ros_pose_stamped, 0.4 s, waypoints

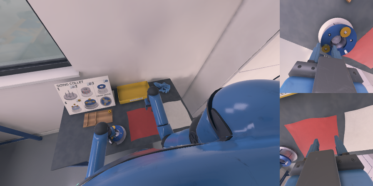R 430 -259 117, 0 1 -100, -15 -99 -1, 54. L 331 102 84, 1 -1 -100, 15 -99 1, 39. Base. Camera 97 -28 876, 54 -22 -81, -38 -92 0
right_pose: {position: {x: 0.4300, y: -0.2594, z: 0.1170}, orientation: {x: -0.997, y: 0.076, z: -0.002, w: 0.003}}
right_gripper: {position: 0.0538}
left_pose: {position: {x: 0.3314, y: 0.1016, z: 0.0836}, orientation: {x: 0.997, y: 0.076, z: 0.002, w: 0.003}}
left_gripper: {position: 0.0395}
base: {forward: 0.0000, left: 0.0000, turn_left: 0.000}

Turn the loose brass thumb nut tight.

right_pose: {position: {x: 0.4301, y: -0.2593, z: 0.1170}, orientation: {x: -0.997, y: 0.076, z: -0.002, w: 0.003}}
left_pose: {position: {x: 0.3307, y: 0.1020, z: 0.0844}, orientation: {x: 0.997, y: 0.076, z: 0.002, w: 0.003}}
left_gripper: {position: 0.0316}
base: {forward: 0.0000, left: 0.0001, turn_left: 0.000}
